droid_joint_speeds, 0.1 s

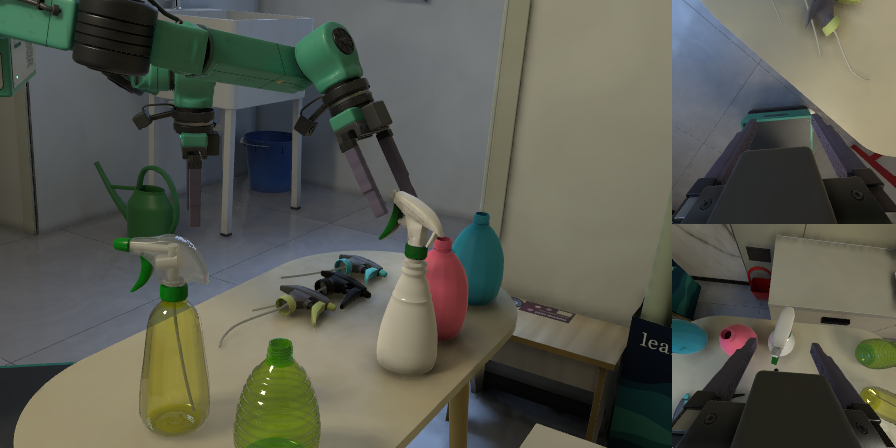R joints 83 39 -94 73 54 -76 86, 648 -327 242, 38 -39 -84, -71 -71 0, 80. L joints 57 11 -81 102 58 -98 86, 386 -60 147, 0 0 -100, 0 -100 0, 80. Torso joints 563. Camera 325 -1291 533, 23 92 -31, 97 -22 6

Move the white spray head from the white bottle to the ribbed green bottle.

[-0.20, -0.31, -0.04, -0.71, 0.00, 0.39, -0.20, 0.00, 0.00, 0.00, 0.00, 0.00, 0.00, 0.00, 0.00, 0.00, 0.000]
